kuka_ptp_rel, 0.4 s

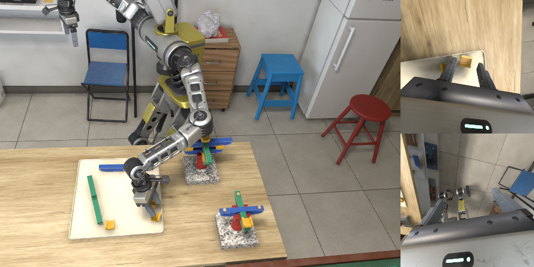R joints 133 57 -111 108 -64 98 -131, 387 -259 342, 0 0 -100, 0 -100 0, 110. L joints 68 70 -80 68 73 -91 134, 388 581 80, -25 24 -94, 71 71 -1, 47. Torso joints 392. Base. Camera 751 1262 1204, -44 -58 -69, -84 53 10

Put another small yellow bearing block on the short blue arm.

L: PTP_REL {A1 -1.99, A2 -1.14, A3 0.49, A4 -1.27, A5 -0.13, A6 1.67, A7 0.63}
